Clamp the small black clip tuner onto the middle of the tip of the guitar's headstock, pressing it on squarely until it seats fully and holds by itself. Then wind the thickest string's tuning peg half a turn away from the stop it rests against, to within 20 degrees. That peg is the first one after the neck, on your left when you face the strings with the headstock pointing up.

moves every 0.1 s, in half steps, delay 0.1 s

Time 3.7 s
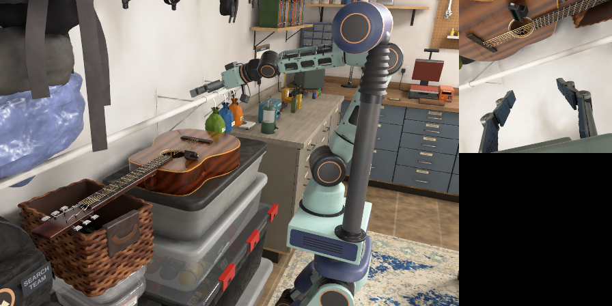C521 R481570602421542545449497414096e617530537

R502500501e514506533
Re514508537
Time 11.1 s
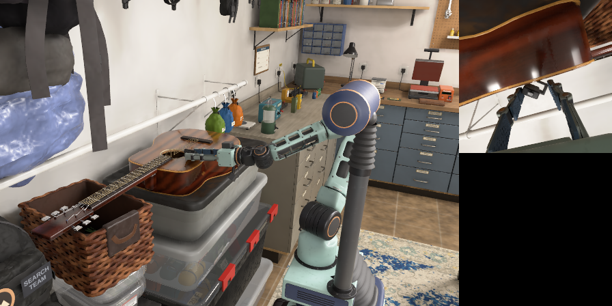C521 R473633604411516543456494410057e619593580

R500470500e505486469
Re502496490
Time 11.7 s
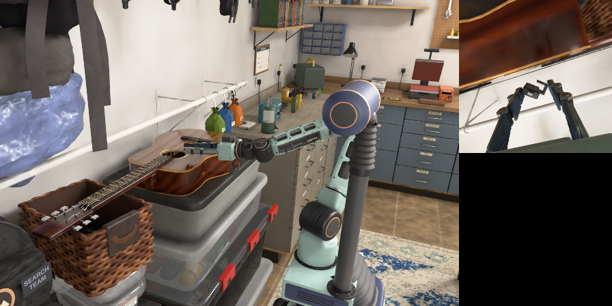C521 R473627604411516543456494410057e620590575

Re494484473
Re493482471
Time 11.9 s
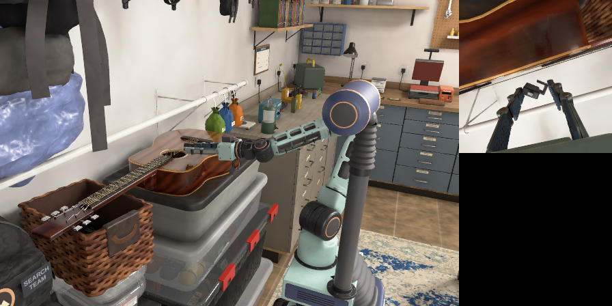C521 R473627604411516543456494410057e620590574

R495498491
R489498480e487492494
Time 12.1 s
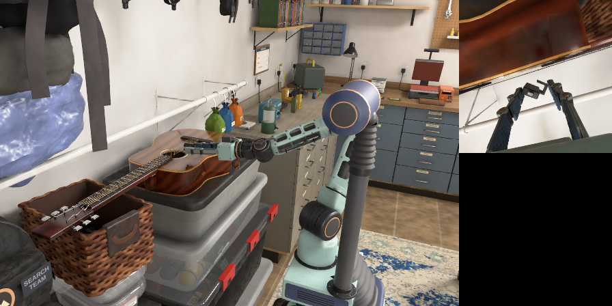C521 R473627604411516543456494410057e619588570

R477496459e474486490
R464494440e460476477
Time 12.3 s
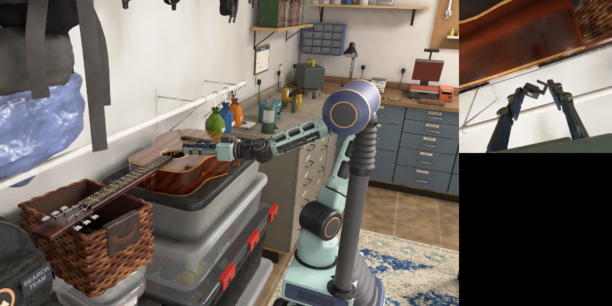C521 R471627601411516543456494410057e618587569

R455490420e446468465
R449490409e437466459
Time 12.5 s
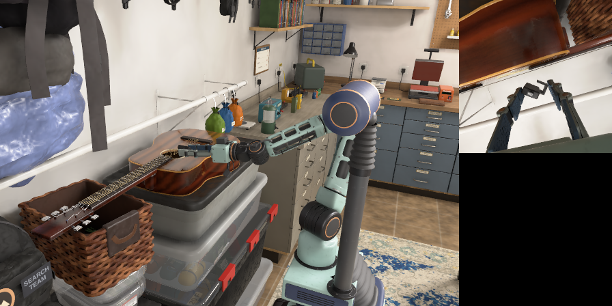C521 R467626594411516543456494410057e613584567

R446490406e433468454
R444488405e434472446
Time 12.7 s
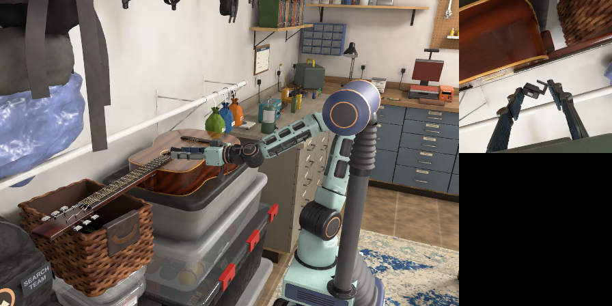C521 R461625584411516543456495411057e606580562

R445488403500498500500
R446490406
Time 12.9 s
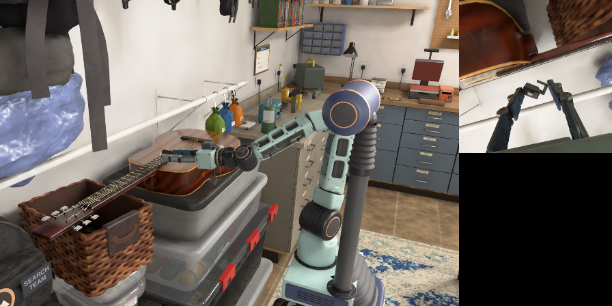C521 R456624576411516543456495411057e598577556

R444490405503498499500
R445492403
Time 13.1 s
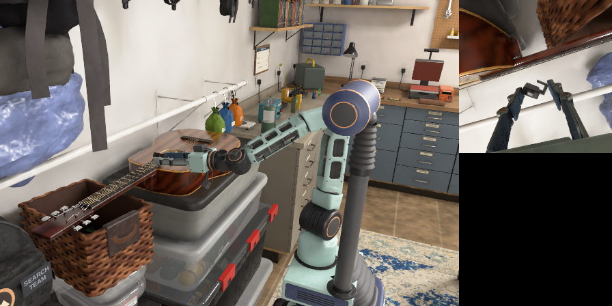C521 R449623563411516543456495410057e591575551

R445494403504498500500
R446496406505498498500
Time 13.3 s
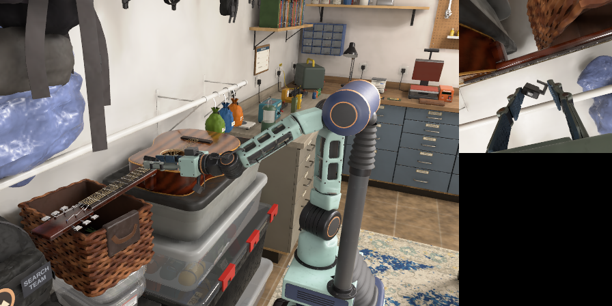C521 R442622552411516543456496410057e584574544

R445498403508498497500
R446498406511498496500
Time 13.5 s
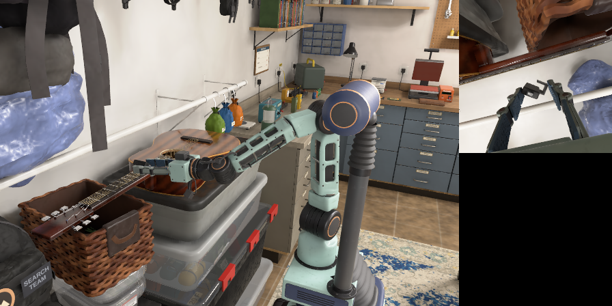C521 R436621542411516543456499410057e577574537

R447500408513498495500
R447502404514498493500
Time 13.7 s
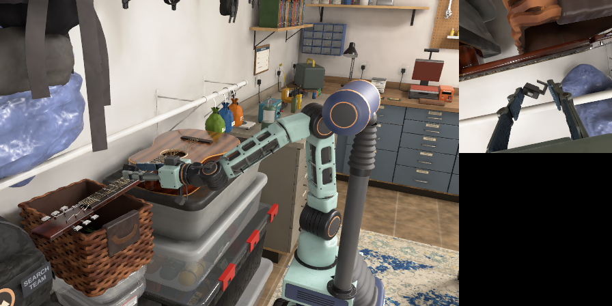C521 R430621531411516543457504410057e571575530

R447504404517498492500
R445504407519498491500
